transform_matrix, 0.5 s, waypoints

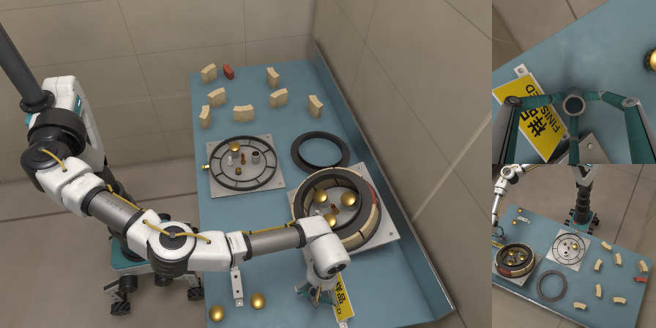R 673 -513 45, 0 0 -100, -49 87 0, 34, tips 0 -23 199, 20 12 200, -21 12 199. Base. Camera 448 -791 1086, 8 62 -78, 98 -18 -4
matrix: -0.870 -0.493 0.003 0.673 -0.493 0.870 0.002 -0.513 -0.003 0.000 -1.000 0.045; gripper: 0.034; thumb: 0.000 -0.023 0.199; index: 0.020 0.012 0.200; middle: -0.021 0.012 0.199
base: 0.000 0.000 0.000

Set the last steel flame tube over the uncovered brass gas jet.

matrix: -0.870 -0.493 0.003 0.672 -0.493 0.870 0.002 -0.510 -0.003 0.000 -1.000 0.098; gripper: 0.019; thumb: 0.000 -0.013 0.196; index: 0.005 0.003 0.195; middle: -0.007 0.004 0.195
